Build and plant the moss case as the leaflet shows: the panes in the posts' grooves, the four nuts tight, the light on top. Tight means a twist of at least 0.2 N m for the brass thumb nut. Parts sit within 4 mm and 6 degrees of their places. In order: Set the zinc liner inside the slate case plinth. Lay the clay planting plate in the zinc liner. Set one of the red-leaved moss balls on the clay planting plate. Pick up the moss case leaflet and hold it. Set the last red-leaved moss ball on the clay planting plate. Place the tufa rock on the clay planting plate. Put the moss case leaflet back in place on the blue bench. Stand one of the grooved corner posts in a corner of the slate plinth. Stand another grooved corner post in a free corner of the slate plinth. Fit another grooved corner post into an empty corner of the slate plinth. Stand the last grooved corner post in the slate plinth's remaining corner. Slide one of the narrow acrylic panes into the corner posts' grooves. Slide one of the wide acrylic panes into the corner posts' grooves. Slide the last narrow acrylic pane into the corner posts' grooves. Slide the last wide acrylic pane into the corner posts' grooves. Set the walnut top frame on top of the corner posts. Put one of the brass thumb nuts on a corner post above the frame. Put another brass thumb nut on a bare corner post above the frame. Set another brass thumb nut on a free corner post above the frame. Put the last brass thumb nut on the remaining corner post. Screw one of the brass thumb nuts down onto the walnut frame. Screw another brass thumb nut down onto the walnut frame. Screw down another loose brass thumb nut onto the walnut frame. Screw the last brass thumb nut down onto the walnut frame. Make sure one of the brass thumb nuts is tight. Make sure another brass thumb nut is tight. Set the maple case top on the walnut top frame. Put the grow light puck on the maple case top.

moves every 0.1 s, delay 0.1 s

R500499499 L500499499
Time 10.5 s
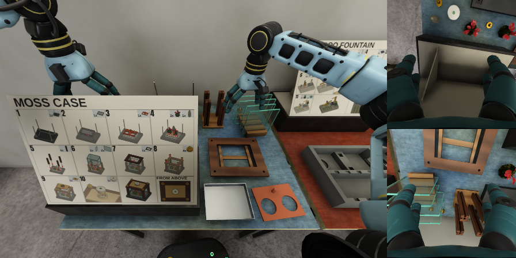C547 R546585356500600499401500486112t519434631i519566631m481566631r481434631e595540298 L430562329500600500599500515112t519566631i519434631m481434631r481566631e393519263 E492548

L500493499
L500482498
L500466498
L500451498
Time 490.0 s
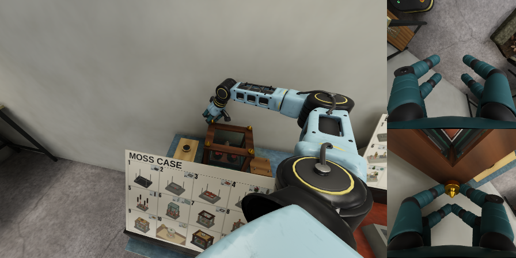C544 R523623395485594530411500455018t519484630i519518630m481505626r481495626e584558323 L361601244500600500416500446035t519526631i519474631m481474631r481526631e386545171 E461544

R507498500500567501500e480502514
R507498499500567501500
R507498498500567500500
R507498497500567500500
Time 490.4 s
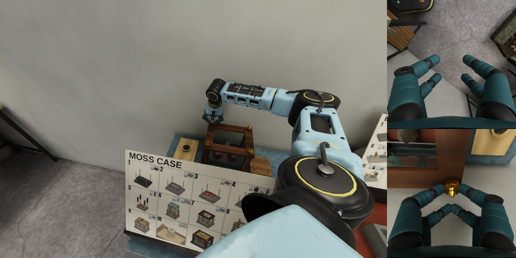C544 R525623395509594533404499527018t519483630i519518630m481505626r481495626e579559327 L361601244500600500416500446035t519526631i519474631m481474631r481526631e386545171 E461544

R506498495500567500500
R506498495500567500500
R505498494500567500500e465503514
R504499493500567500500
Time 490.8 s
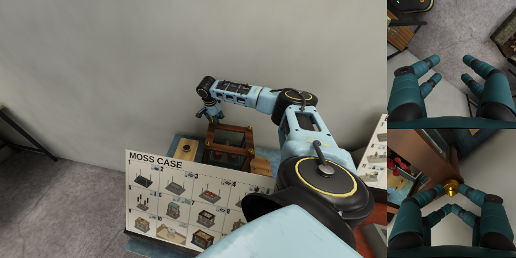C544 R528623393529594518448500585018t519483630i519517630m481505626r481495626e570561332 L361601244500600500416500446035t519526631i519474631m481474631r481526631e387545171 E461544

R502498493500567500500
R501498493500564500500
R500499495500546500500
R500499497500526501500
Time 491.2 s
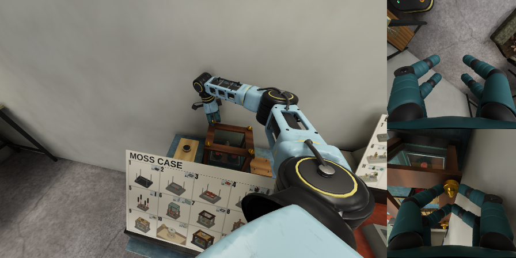C544 R528623391534594494517500598018t519482630i519517630m481505626r481495626e560563335 L361601244500600500416500446035t519526631i519474631m481474631r481526631e387545171 E461544

hold
hold
hold
hold
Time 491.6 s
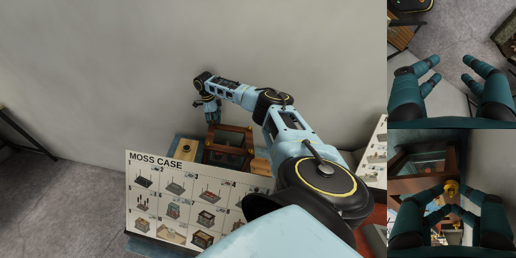C544 R528623390532594489532500595018t519482630i519517630m481505626r481495626e557564336 L361601244500600500416500446035t519526631i519474631m481474631r481526631e387545171 E461544

R502498500501494500500t500513495i500480491m500488493r500512493
R502498501502485499500t501500500i500499500m500499500r500499500
R502498503503467499500t500498500i500502500m500502500r500498500
R501499504503449498500t500497500i500504500m500504500r500496500
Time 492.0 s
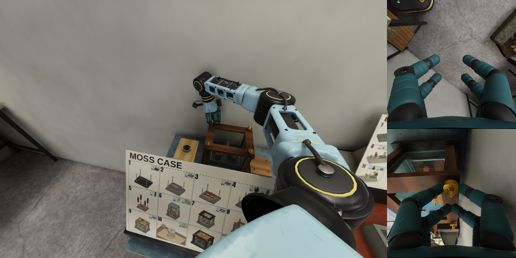C544 R528623390534594494523498597021t519480631i519518631m481506627r481493627e559563335 L361601244500600500416500446035t519526631i519474631m481474631r481526631e387545171 E461544

R501499505502436498500i500504500e528493493
R499500505501430497500e531493490
R498500505501429496500t499500500i500501500e532493488
R495500504500429496500m500504501r500496501e532493486
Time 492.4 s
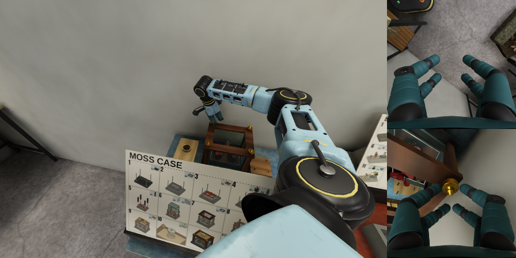C544 R528622393531593520456496590028t519478631i519521631m481509626r481490627e567561333 L361601244500600500416500446035t519526631i519474631m481474631r481526631e387545171 E461544

R494500503500430495500i500501500m500508503r500492503
R493499502500430496500m500510503r500490503
R493499500500430496500m500509503r500491503
R493499499499430496500m500506502r500494502
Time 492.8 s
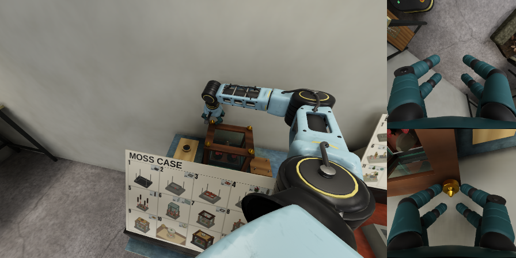C544 R525623395512592538405499531028t518478631i519522631m481517629r481483629e577559328 L361601244500600500416500446035t519526631i519474631m481474631r481526631e387545171 E461544

R494499498499430496500m500504501
R494499498498430496500m500503501r500498501
R495499496498430497500
R495499495498429497500
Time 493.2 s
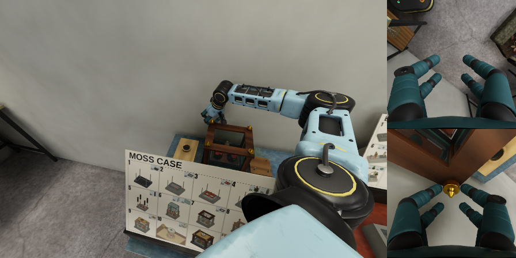C544 R522623395486593535411503455029t518478631i519522631m481522631r481478631e584558323 L361601244500600500416500446035t519526631i519474631m481474631r481526631e386545171 E461544

R496499494497428499500
R497499494496430500500
R498499495497449501500
R498499496499470501500
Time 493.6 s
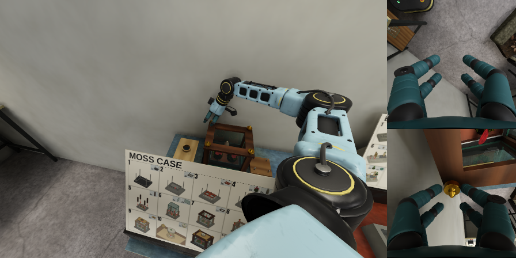C544 R521623393468594512468501405029t518478631i519522631m481523631r481478631e583558324 L361601244500600500416500446035t519526631i519474631m481474631r481526631e386545171 E461544

hold
hold
hold
R501499499500500500500
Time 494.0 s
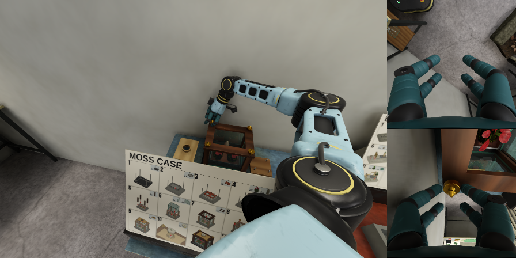C544 R520623392466594506485501401029t518478631i519522631m481523631r481478631e581559325 L361601244500600500416500446035t519526631i519474631m481474631r481526631e386545171 E461544

hold
hold
R500499499500502500500t500509500i500495500m500490500r500505500
R500499499500505500500
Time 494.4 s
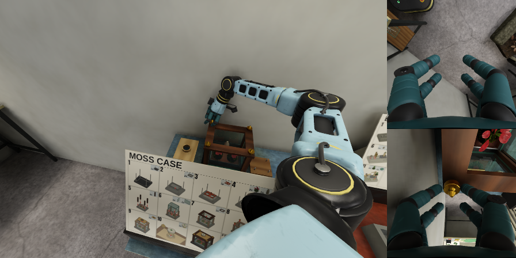C544 R520623392466594505485500401028t518478631i519522631m481523631r481478631e581559325 L361601244500600500416500446035t519526631i519474631m481474631r481526631e386545171 E461544

R500499500500509500500t500504500m500495500r500505500
R500500500500513500500t500499500i500501500m500496500r500505500
R501500501500521500500m500498500r500505500
R501500502500530500500t500511496i500484495m500486495r500513495
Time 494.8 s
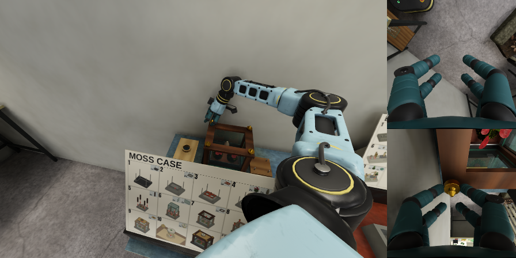C544 R520623392467594509475500403024t518481631i519521631m481514631r481484631e582559325 L361601244500600500416500446035t519526631i519474631m481474631r481526631e386545171 E461544

R503499503500543500500t500521491i500470486m500474485r500525486
R504499504500554501500t500527486i500461477m500467477r500532478
R505499503500561501500m500474482r500525483e502497500
R506498503500565501500e497497503
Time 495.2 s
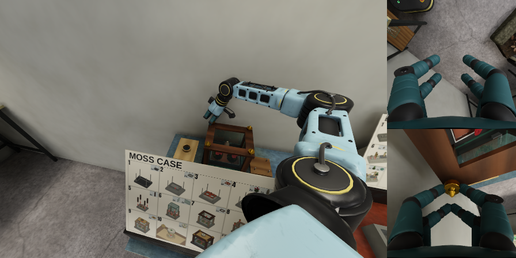C544 R521623394475594523433500426018t518484630i519518631m481504627r481494627e584559323 L361601244500600500416500446035t519526631i519474631m481474631r481526631e386545171 E461544

R507498502501566501500
R507498501501567501500
R507498500501567500500
R507498499500567501500
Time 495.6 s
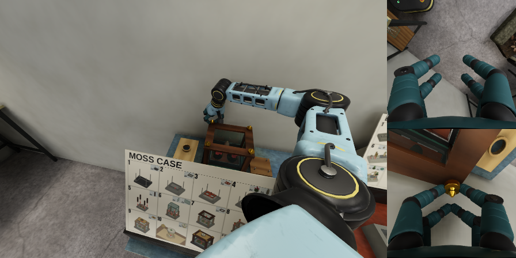C544 R524623395496594534401500490018t518484630i519519631m481504627r481494627e583558325 L361601244500600500416500446035t519526631i519474631m481474631r481526631e386545171 E461544

R507498497500567500500
R507498496500567500500
R506498495500567500500e466503517
R505498494501567500500
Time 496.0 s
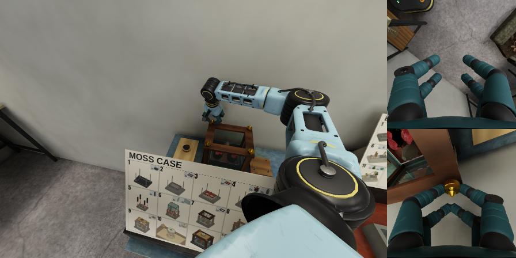C544 R527623394520594527420500560018t518484630i519518631m481504627r481494627e575560329 L361601244500600500416500446035t519526631i519474631m481474631r481526631e386545171 E461544

R504498493501567500500
R503498493500567500500
R501498493500568501500
R500499494500564501500
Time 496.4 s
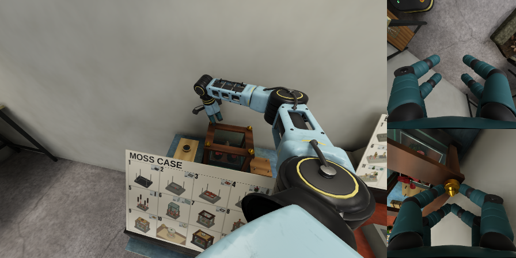C544 R529623392534594507482500598018t518484630i519518631m481504627r481494627e565561334 L361601244500600500416500446035t519526631i519474631m481474631r481526631e387545171 E461544

R499499495500547500500
hold
R500498499
hold
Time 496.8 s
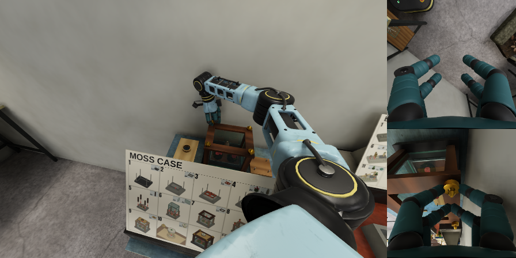C544 R528623390533594490530500595018t518483630i519518631m481504627r481494627e558563336 L361601244500600500416500446035t519526631i519474631m481474631r481526631e387545171 E461544

hold
hold
R501498501501494501500t500514495i500480491m500487492r500513493
R501498501502485500500t500499500i500499500m500499500r500499500e507496499
R501498503503467499500t500498500i500502500m500502500r500498500
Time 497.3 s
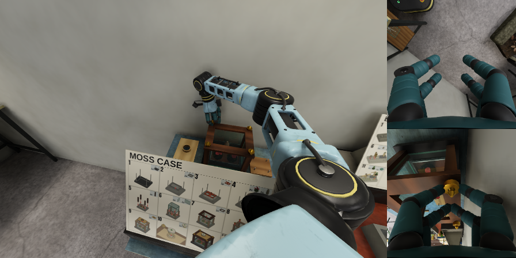C544 R528623390533594490530499595019t518483630i519518631m481504627r481494627e558563336 L361601244500600500416500446035t519526631i519474631m481474631r481526631e387545171 E461544

R501499505503449498500t500497500i500504500m500504500r500496500
R501499506502436497500t500497500i500505500m500504500r500497500
R500499506501431497500i500502500
R498499505501430496500t500499499i500501500m500502500e532492488
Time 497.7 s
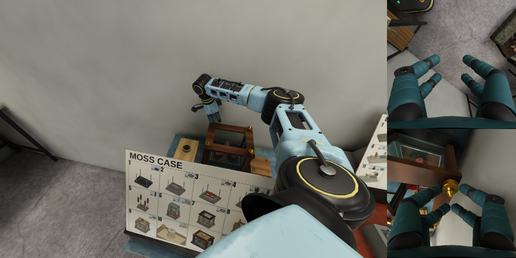C544 R528623392535593510484496599027t518478631i519521631m481508627r481490627e565562334 L361601244500600500416500446035t519526631i519474631m481474631r481526631e387545171 E461544

R495499504500430496500t500501500m500508501r500494501
R494499503500430496500m500510502r500492502
R493499502500430496500t500500501m500510503r500491503
R493500500499430496500m500508502r500493502
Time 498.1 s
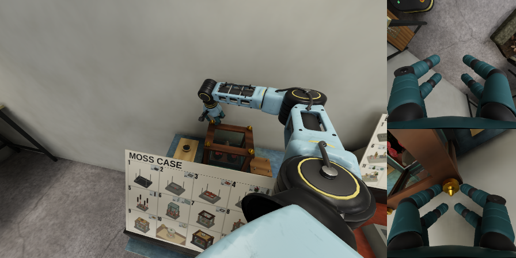C544 R527622395521592533418498558028t518478631i519522631m481514628r481485628e575559329 L361601244500600500416500446035t519526631i519474631m481474631r481526631e386545171 E461544

R493499499499430496500i500501500
R493499498499430496500m500503501r500497501
R494499498499430496500t501500500
R494500497499429497500
